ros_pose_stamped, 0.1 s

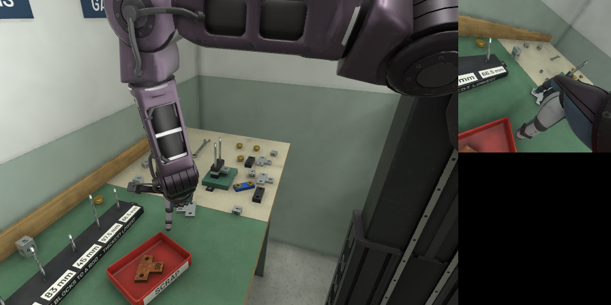R -7 -551 916, 5 -14 -99, -93 -36 0, 52, tips 12 -4 105, 13 84 105, 5 36 62, -9 34 55, -18 33 50. Base. Camera 413 -270 1344, -84 -28 -47, -32 95 2
pose: {position: {x: -0.0072, y: -0.5507, z: 0.9162}, orientation: {x: 0.822, y: -0.565, z: 0.063, w: 0.045}}
gripper: {position: 0.0516}
thumb: {thumb_x: 0.0125, thumb_y: -0.0043, thumb_z: 0.1046}
index: {index_x: 0.0125, index_y: 0.0836, index_z: 0.1051}
middle: {middle_x: 0.0052, middle_y: 0.0362, middle_z: 0.0621}
ring: {ring_x: -0.0085, ring_y: 0.0339, ring_z: 0.0551}
little: {little_x: -0.0181, little_y: 0.0327, little_z: 0.0502}
base: {forward: 0.0000, left: 0.0000, turn_left: 0.000}

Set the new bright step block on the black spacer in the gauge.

pose: {position: {x: -0.0612, y: -0.5535, z: 0.9103}, orientation: {x: 0.824, y: -0.566, z: 0.023, w: 0.016}}
gripper: {position: 0.0521}
thumb: {thumb_x: 0.0125, thumb_y: -0.0044, thumb_z: 0.1045}
middle: {middle_x: 0.0052, middle_y: 0.0362, middle_z: 0.0622}
ring: {ring_x: -0.0085, ring_y: 0.0339, ring_z: 0.0552}
little: {little_x: -0.0179, little_y: 0.0325, little_z: 0.0502}
